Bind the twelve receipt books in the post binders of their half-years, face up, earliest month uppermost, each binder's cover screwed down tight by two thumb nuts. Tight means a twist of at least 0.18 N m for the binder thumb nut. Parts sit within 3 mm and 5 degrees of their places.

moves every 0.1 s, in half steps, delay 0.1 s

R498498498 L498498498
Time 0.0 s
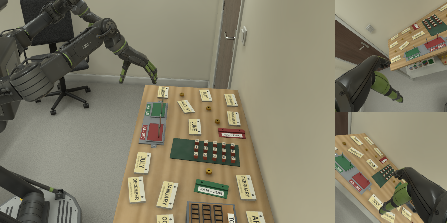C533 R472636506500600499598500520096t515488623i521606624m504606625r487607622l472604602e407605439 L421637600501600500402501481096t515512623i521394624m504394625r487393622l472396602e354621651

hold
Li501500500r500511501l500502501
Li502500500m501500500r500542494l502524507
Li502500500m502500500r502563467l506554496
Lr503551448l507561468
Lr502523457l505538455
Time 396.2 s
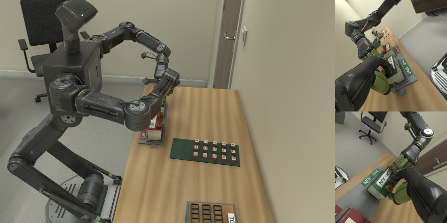C533 R496698571500600507493493600013t506532623i524560625m506560623r491540560l479540554e475656476 L490702600500596472504528596033t516477624i524430625m506429625r490460566l478461560e442654688

R496496498502574502500t517520493i498490496m499496498r499501498l500501498
R494496500500570502500t519517495m500499500e496468496
R492496500500572502500t521514496i497490497r500501499l500501499e505492512 Lm500499502
R490498502500576502500t518513496i497488496m500501501r500501499l500501499e511494525 Lm500499502
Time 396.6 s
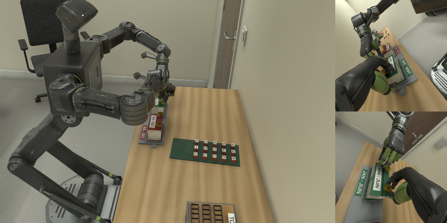C533 R498698570504600506546492589008t507536622i524561625m506556622r490541558l479541552e472647471 L490702600499596472504528596033t516477624i524429625m507429625r490460566l478461560e442654688

R490498504500582502500t517510497e520496547
R488498507498590502500t516508498i498490497m500501501r500501499e527490571
R490498508498600502500t515507498m500502500r500501499e533486597
R490500508500604500500t515506499e531490611
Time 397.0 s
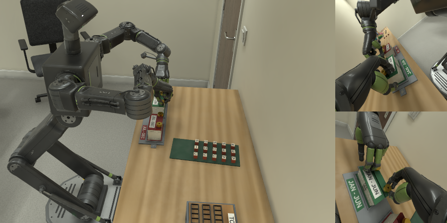C533 R497698570507600503589492545008t507536622i524561625m506557623r490542557l478541551e476646478 L490702600500596472504527596033t516477624i524429625m507430625r490460566l478461560e442654688

R492498510500606500500t509506498i499495498m500501500r499501499e526498621
R494500510498606502500t509509498i499494498e514480625 Lm499496503
R494500510498600502500t510511497i498493498m500498500e502458616
R496498508498584500500t512512496i498491497m500496498r500501500e496470592
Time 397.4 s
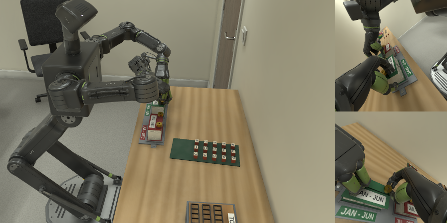C533 R497698570507600499595493471006t504539620i524560625m506559623r490542556l478542551e480643501 L490702600500596473504527596032t516477624i523429625m506431625r490460566l478461560e442654688

R496498506498562500500t512510497i498491497m500497499e497496564 Lm500495503
R498500504498532500500t513510498i498489497m500496499
Rt512507499m500498500
Rt511504501 Lm500494504
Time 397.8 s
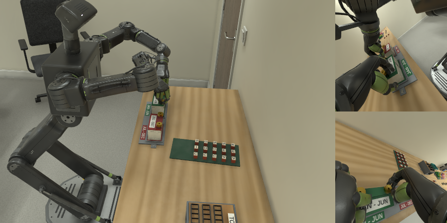C533 R496698570507600495579491439000t506546618i523559625m506557622r490543556l478542551e480639514 L490702600500596472504527596033t516477624i524429625m506430625r490460566l478461560e442654688

Rt510500502i499493498m500498500
Rt510498502i500494498m500499500 Lm501494504
R496498508t509492503i500499499m500503501r500499502l500499501
R498496508500494502500t507483504i500507500m500510502r500498506l501499503 Lm501493503
R498494508500474502500t506478505i501512500m500513502r500496507l501498507
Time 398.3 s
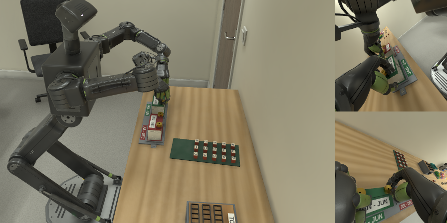C533 R496698570507600495579491439000t506545619i524559625m506559624r490542557l478541552e480639514 L490701600500596472504528596033t516477624i524429625m507431625r490460566l478461560e442654688

R496494508500450502500t507476505i500511500r500498507e496474466
R494496508500428502500t510475505i500506500e493468446 Lm500492503
R494498508500412502500t513476504l500500502
R500498498500406500500t508493501r500501501
